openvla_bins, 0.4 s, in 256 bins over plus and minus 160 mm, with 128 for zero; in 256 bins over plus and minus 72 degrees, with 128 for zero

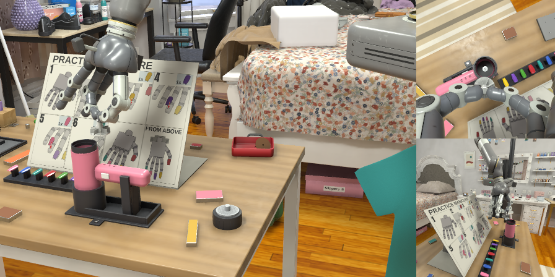R -228 -40 1158, -27 96 10, -65 -26 72, 4, tips 0 -16 158, 30 112 167, 0 11 160, -30 104 172. Base. Camera 558, -2 -94 -35

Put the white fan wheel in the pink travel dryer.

113 134 117 128 128 128 0 128 128 128 128 123 131 128 128 128 128 129 127 128 128 128
